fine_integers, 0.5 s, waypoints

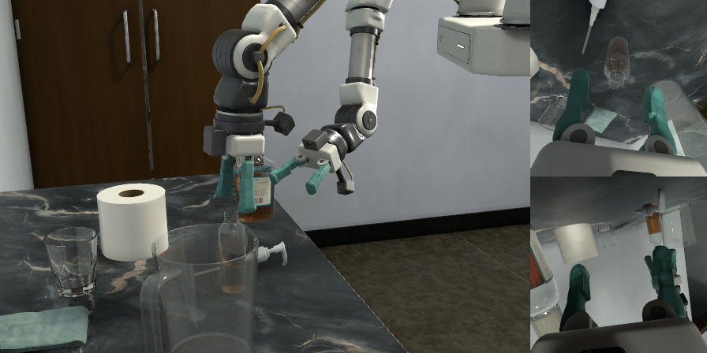R 462 236 96, 59 70 -41, -77 64 0, 72. L 533 462 142, 7 4 -100, -52 86 0, 62. Camera 419 1305 417, 8 -96 -28, -100 -8 -2
46160,23622,9557,-8598,18414,5563,7177,53330,46235,14208,-8184,29475,324,6243

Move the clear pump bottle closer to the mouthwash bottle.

46164,23633,9553,-8598,18415,5562,7177,53936,46414,7657,-8180,29477,322,6243
